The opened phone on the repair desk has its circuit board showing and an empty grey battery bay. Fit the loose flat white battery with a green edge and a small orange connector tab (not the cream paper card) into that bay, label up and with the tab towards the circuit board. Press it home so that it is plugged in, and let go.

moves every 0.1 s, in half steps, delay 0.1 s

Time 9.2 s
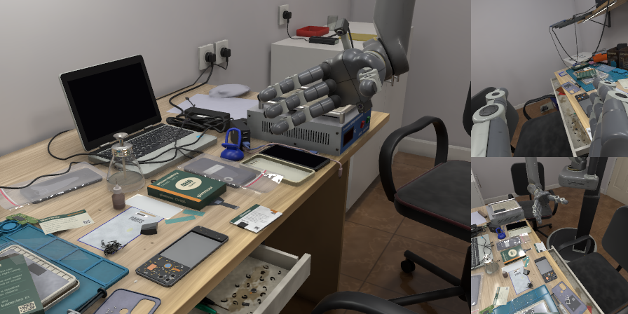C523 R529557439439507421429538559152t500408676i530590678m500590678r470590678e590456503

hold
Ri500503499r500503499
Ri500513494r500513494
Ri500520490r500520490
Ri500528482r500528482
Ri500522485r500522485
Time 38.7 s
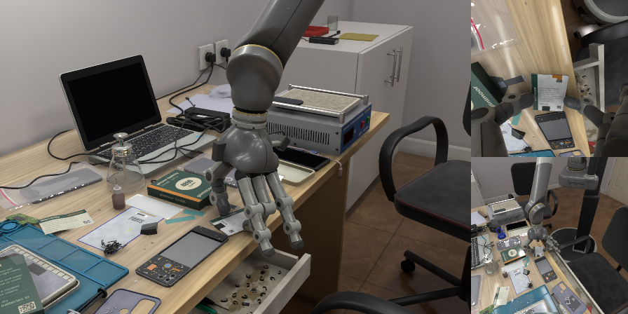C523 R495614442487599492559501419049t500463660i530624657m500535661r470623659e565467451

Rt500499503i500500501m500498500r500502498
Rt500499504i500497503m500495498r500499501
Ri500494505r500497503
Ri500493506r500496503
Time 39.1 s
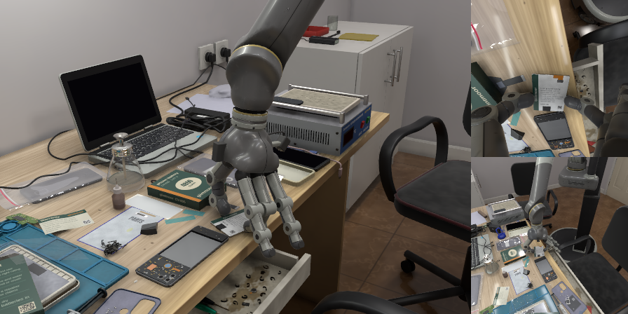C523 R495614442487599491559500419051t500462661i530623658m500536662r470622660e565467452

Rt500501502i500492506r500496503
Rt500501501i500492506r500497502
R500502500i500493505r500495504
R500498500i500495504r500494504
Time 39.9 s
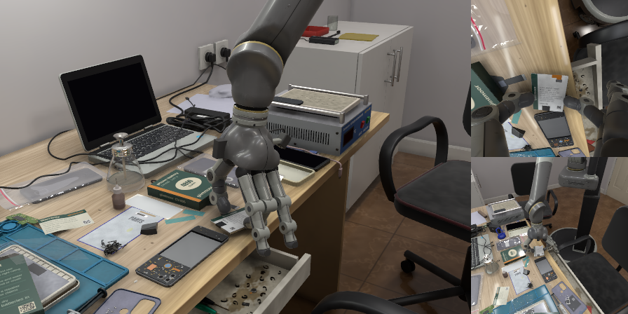C523 R496612442487599491559500419050t500461663i530610668m500535661r470611667e565466452

R500480500
R500482500
R500490500
R500496500
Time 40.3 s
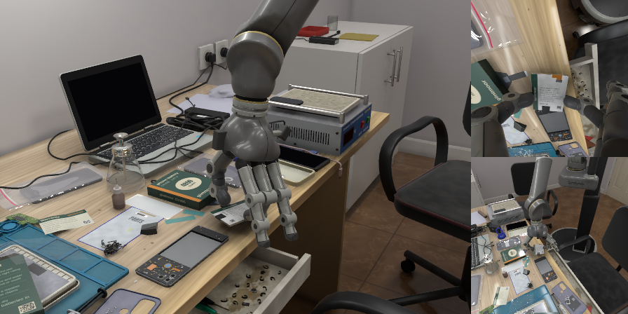C523 R496608442487599491559500419050t500461662i530610668m500535661r470610668e567463452

hold
hold
R500496500500506500500
R498492499500512500500
R496488495500522500500
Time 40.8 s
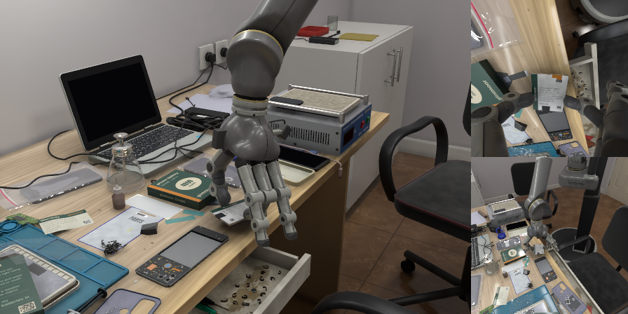C523 R496608442487599491557500418050t500461662i530610668m500535661r470610668e567463452

R492486493500534500500
R490486493500544500500
R490486490498548499500
R489488487498550499500e506502444
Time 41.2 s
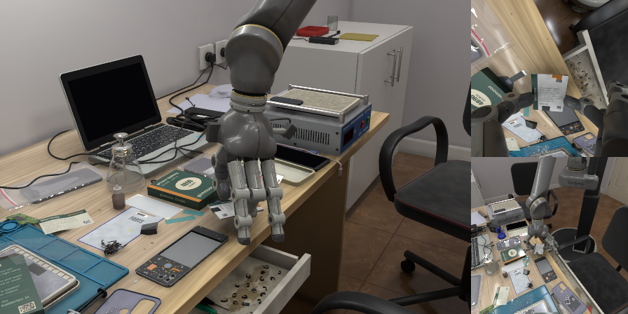C523 R494605441485599494535500406050t500461662i530610668m500535661r470610668e568461446

R488490489500552500500e507504438
R489492487500552500500
R490494490500552500500
R488494489500552500500
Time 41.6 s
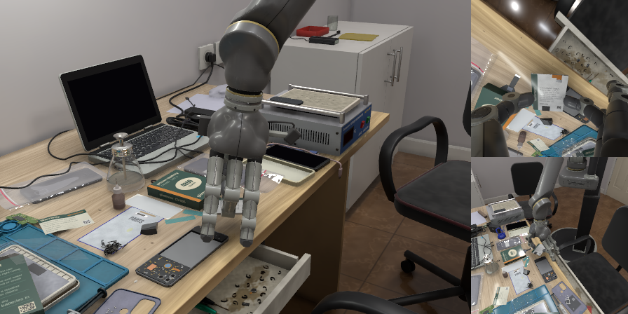C523 R491603438484599499495498400050t500461662i530610668m500535661r470610668e569462434

R488494489500552500500
R488496489500552500500
R490498490500552500500
R488496489501552503500
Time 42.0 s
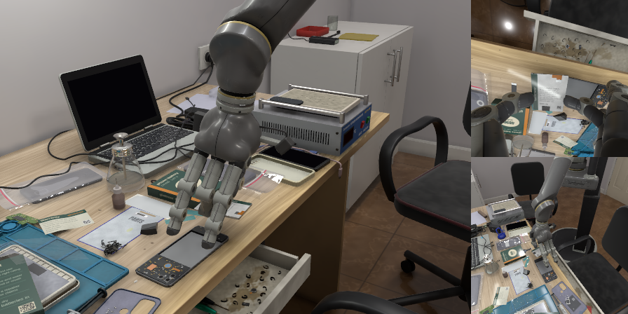C523 R489602436486599505456498410050t500461662i530610668m500535661r470610668e570466423

R491498488502552501500e500520475
R491498488500552500500e496516491
R489500492499552502500e494516494
R489500487499552502500e493518496
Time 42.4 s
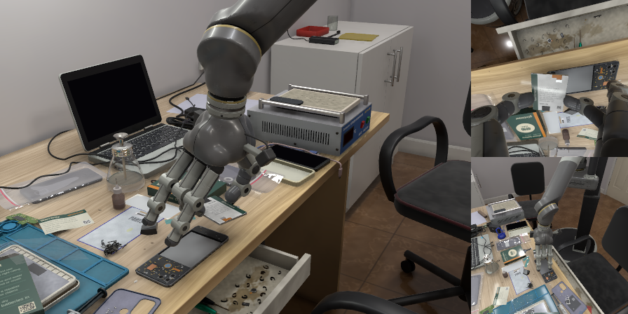C523 R486602434488599511423498436050t500461662i530610668m500535661r470610668e570470417

R491500488499552502500e492520498
R490502490499552502500e493522496
R489502487499554502500e490524497
R490502485500552500500e490528497
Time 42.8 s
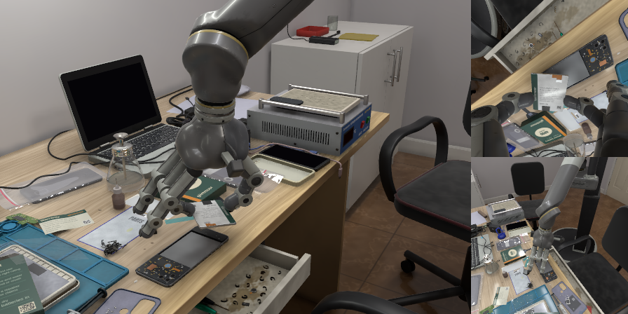C523 R484602431492599514404496472050t500461662i530610668m500535661r470610668e568475416

R489504487500552500500
R489506487499552502500
R487506486501552503500
R488508484501552503500
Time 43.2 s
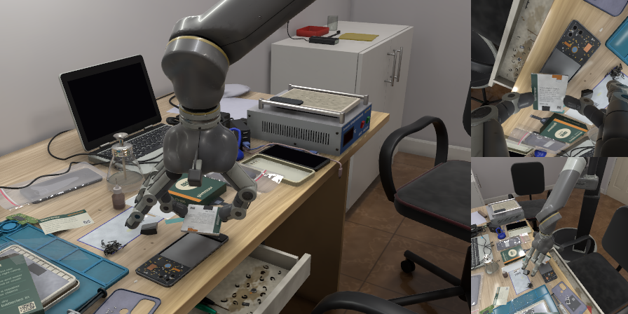C523 R481603428498599516401496514050t500461662i530610668m500535661r470610668e566482414

R488510484499550502500
R487512486499542502500
R489514487500532500500
R491518488500518500500
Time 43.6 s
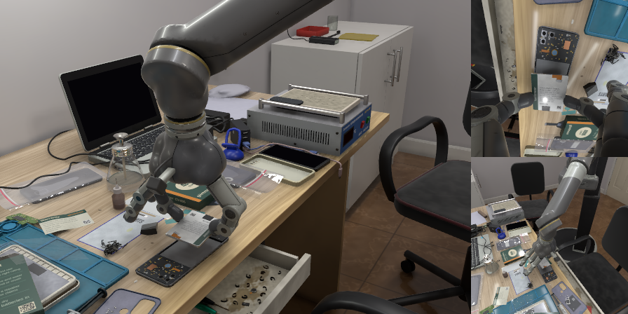C523 R478605425503599516413495550050t500461662i530610668m500535661r470610668e564492413

R491518491
R496510495
hold
hold
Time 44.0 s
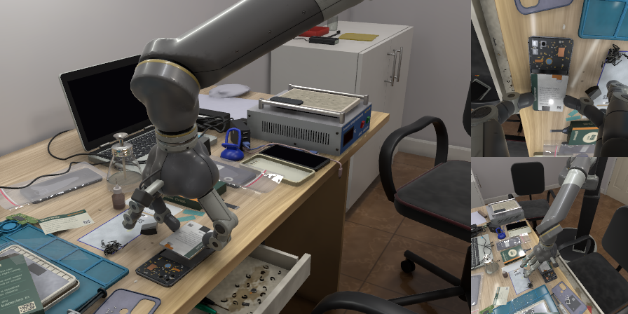C523 R477609423505599516418495557050t500461662i530610668m500535661r470610668e563498414

R501504503
R501510503500502500500
R499512502
R500508500
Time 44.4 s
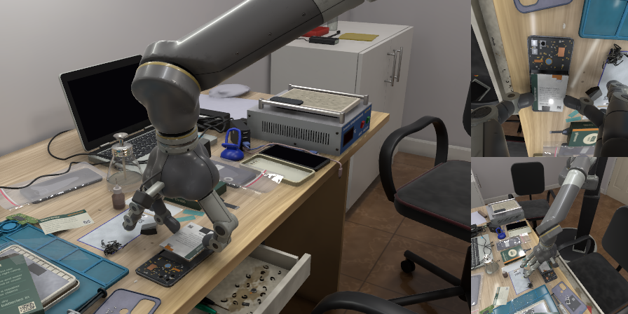C523 R477610423505599516418495557050t500461662i530610668m500535661r470610668e563499414

R500506500
R500506500
hold
Ri500500499m500498499
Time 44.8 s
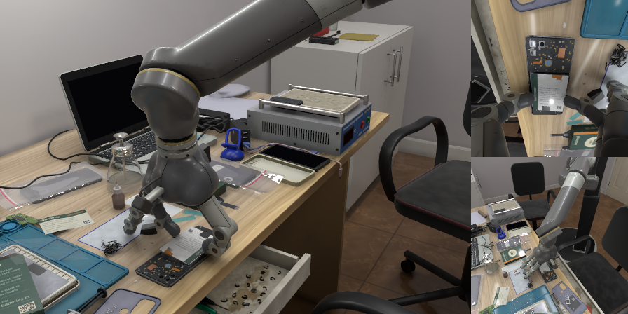C523 R477612423505599516418495557050t500461662i530610668m500535661r470610668e562501415

Rt500501500i500500499m500499500
R502496501t500499501i500501500m500501501
R502494501t500498502i500501500m500502503
R500492500t500501499i500514489m500499500r500515489
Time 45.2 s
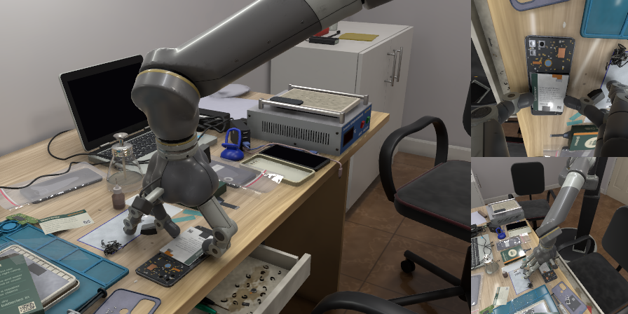C523 R477612423505599516418495557051t500461662i530611668m500535661r470610668e563501415

R496490503501500503500t500504497i500510492m500496498r500510493
R492488507504500505500t500505495i500513489m500497497r500512490
R491496509504500505500t500505496m500496498
R492504507503500506500t500503498m500494500
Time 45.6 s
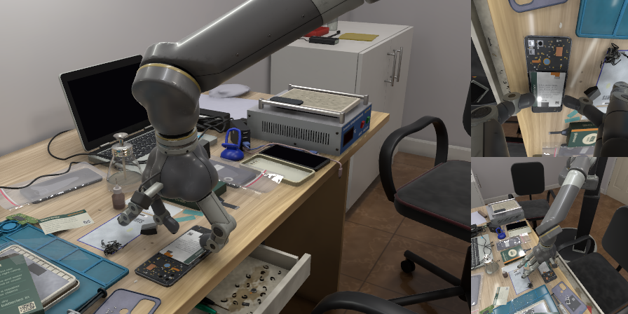C523 R476610424503599517418493557046t500463660i530620662m500533661r470620661e563499414

R495506504m500495500
Rt500501500m500496500
Rt500502501
Rt500503500m500498499r500500501
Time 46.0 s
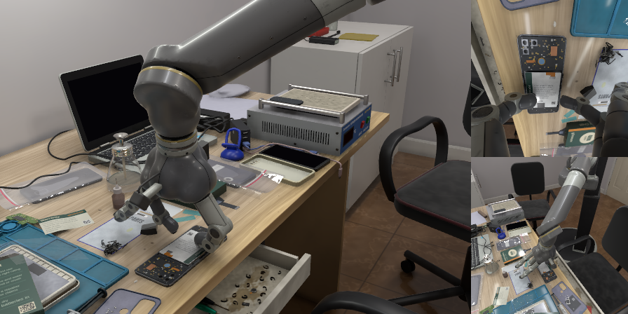C523 R474611425500598518418489557038t500466658i530620661m500528660r470624657e563499414

R500500500t500504500m500499500r500501500
R499506502500498500500t500503499i500504497m500496499r500499502
R499512502t500503500i500504496m500500501r500499501
R499516502500498500500t500502499i500503497m500496499r500498501
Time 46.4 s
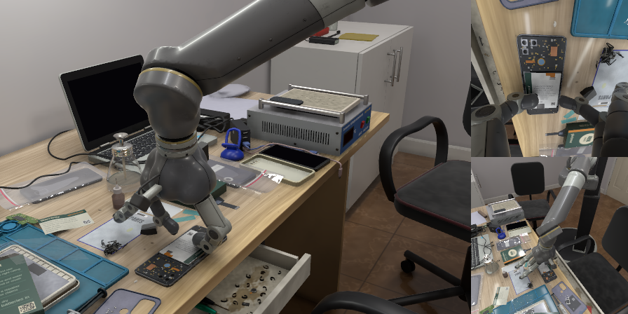C523 R474612425500598519418490556032t500470658i530622660m500525660r470624657e563500414

R500516500t500499500i500502498m500504500r500501499
R502518501t500498501
R499522502
R499524502t500497503
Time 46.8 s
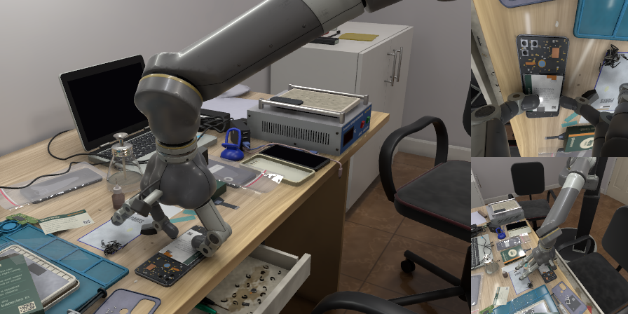C523 R474613425500598518417490556033t500471655i530624657m500528660r470625657e563502414

R501526503t500496504
R501526503t500496505
Rt500496506
R499524502t500495507
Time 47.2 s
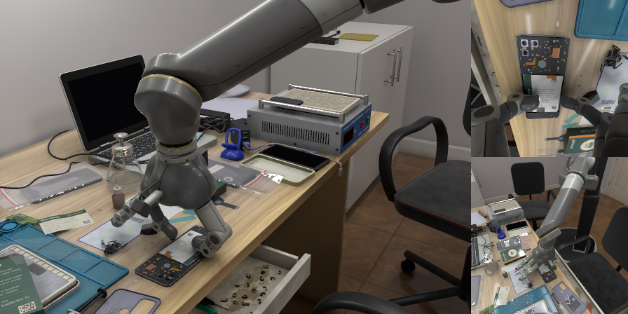C523 R474614425500599517417491555035t500471654i530624657m500529660r470625657e562502415

Rt500495508
Rt500495508
Rt500494508
Rt500492508m500502500
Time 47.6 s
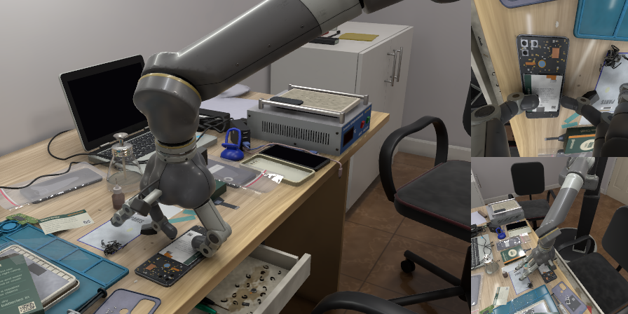C523 R474613425501599517417491555035t500471655i530624657m500529660r470625657e562502416

R501516503t500491508
R502508501t500490508
R504508502t500491507
Rt500491506e499496502
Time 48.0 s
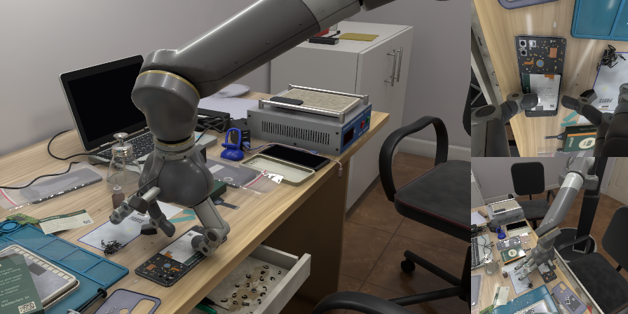C523 R473612425500599517417491556039t500468659i530624657m500531660r470625657e562501416

Re496492511
Re497494510
Rt500491504e496496511
R509498500t500484507m500508507e498476517
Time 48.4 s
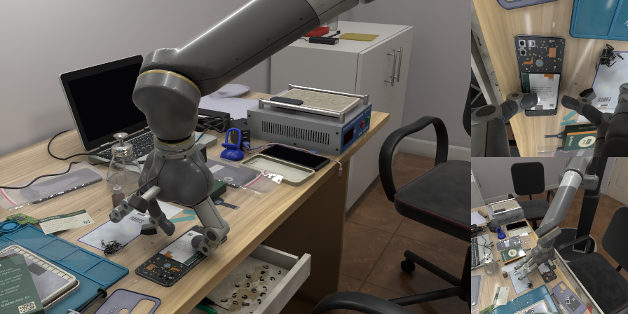C523 R473612425500598518418490556040t500468660i530624657m500531660r470625657e561499418

R513470500502500501500t500475514m500512516
R515446501500498509500t500463515m500522517
R520440502497498519500t500478510m500518511
R525442504493498521500t500495504
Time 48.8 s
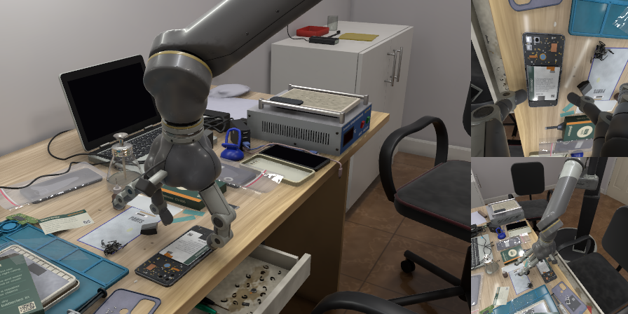C523 R476604426495598517418486555084t500440674i530624657m500548676r470625657e563488419

R528448504492498523500t500504501
R532452504492498527500t500509499
R538456505490498531500t500506498
R543460510489496533500t500503499
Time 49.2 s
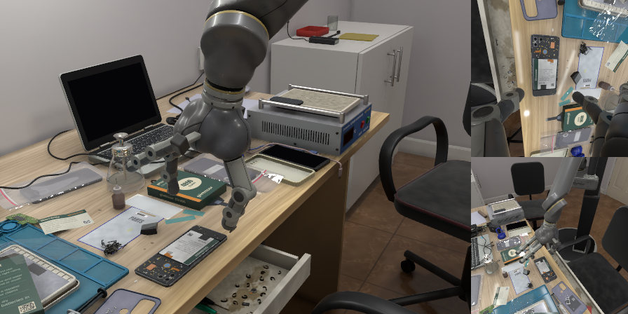C523 R482593426475596511421473555091t500440677i530624657m500555678r470625657e572464419

R547464510489496533500
R552468510489498533500
R554472509489498533500
R554478509490496527500
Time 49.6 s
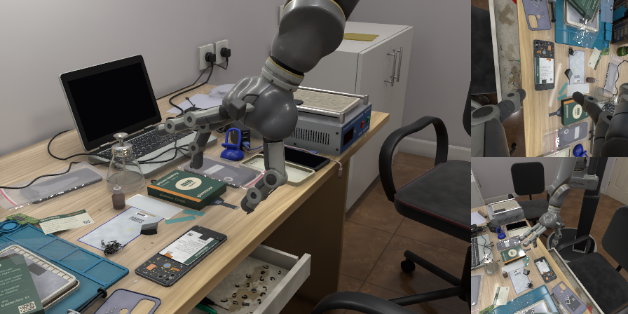C523 R492585428451587502429458556090t500442676i530624657m500555678r470625657e583446426

R548482508493498521500
R534488505495498513500
R521496503496498507500
R508500502
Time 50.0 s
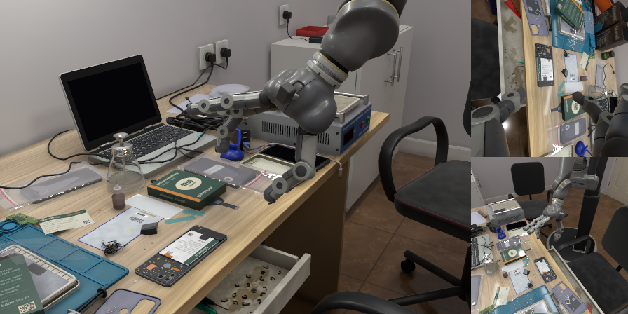C523 R501581429439579497434451557090t500442676i530624657m500555678r470625657e588438435

hold
hold
hold
hold
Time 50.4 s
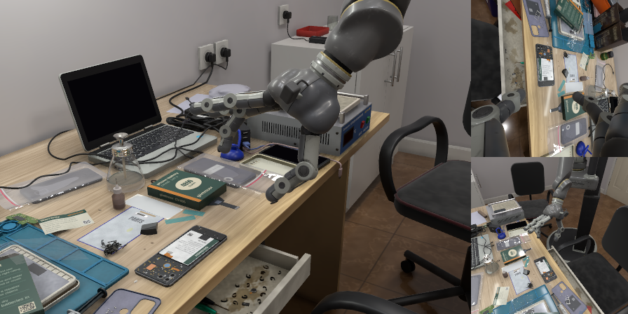C523 R502581429438579496435451558090t500442676i530624657m500555678r470625657e588438436

hold
hold
hold
hold
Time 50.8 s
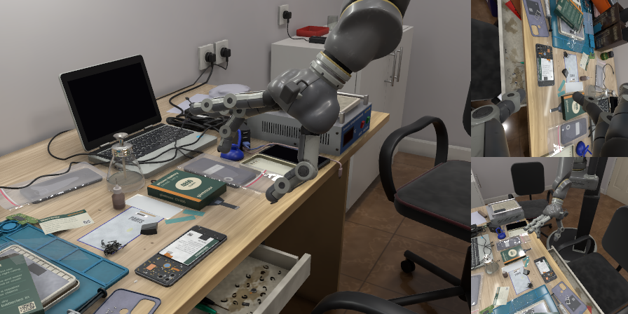C523 R502581429438579496434451558090t500442676i530624657m500555678r470625657e588438436

hold
hold
hold
hold
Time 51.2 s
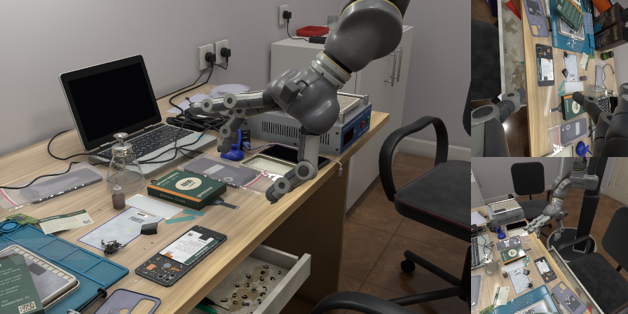C523 R502581429438579496434451558090t500442676i530624657m500555678r470625657e588438436

done
